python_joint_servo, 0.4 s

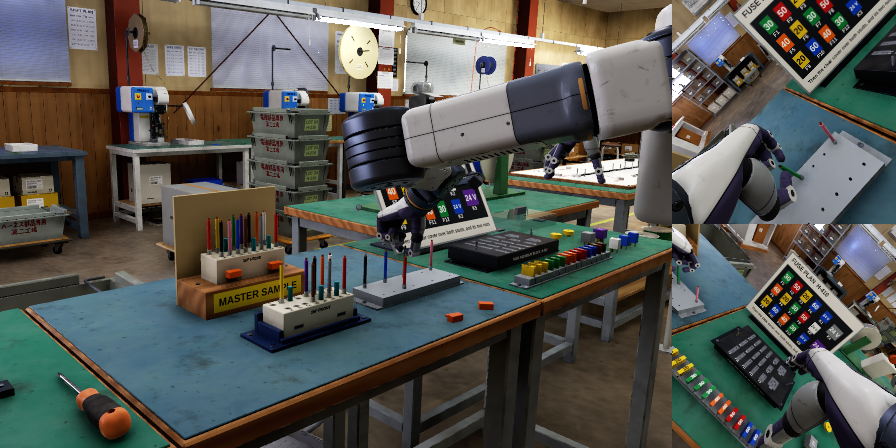R joints 10 139 -50 130 -36 3 155, 356 -472 209, 0 0 -100, 100 0 0, 96, tips 15 -12 123, 21 106 124, 4 106 125, -13 107 122, -28 104 102. L joints 74 16 -96 94 -145 59 -111, 566 -71 66, 8 -4 -100, -90 43 -9, 6, tips 17 -32 106, 18 -62 108, 7 -44 74, -10 -41 66, -22 -39 60. Torso joints 700. Base. Camera -24 963 372, 58 -79 -20, -80 -59 2
right.servo_j([0.171, 2.418, -0.873, 2.261, -0.635, 0.049, 2.708])
right.gripper.move(0.096)
right.move_thumb(0.015, -0.012, 0.123)
right.move_index(0.021, 0.106, 0.124)
right.move_middle(0.004, 0.106, 0.125)
right.move_ring(-0.013, 0.107, 0.122)
right.move_little(-0.028, 0.104, 0.102)
left.servo_j([1.298, 0.286, -1.684, 1.641, -2.536, 1.035, -1.944])
left.gripper.move(0.006)
left.move_thumb(0.017, -0.032, 0.106)
left.move_index(0.018, -0.062, 0.108)
left.move_middle(0.007, -0.044, 0.074)
left.move_ring(-0.010, -0.041, 0.066)
left.move_little(-0.022, -0.039, 0.060)
torso.move(0.700)
base.move(0.000, 0.000, 0.000)

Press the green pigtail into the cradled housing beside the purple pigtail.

left.servo_j([1.298, 0.286, -1.684, 1.642, -2.536, 1.035, -1.944])
left.gripper.move(0.000)
left.move_thumb(0.017, -0.036, 0.107)
left.move_index(0.019, -0.053, 0.108)
left.move_middle(0.007, -0.044, 0.073)
left.move_little(-0.021, -0.039, 0.060)
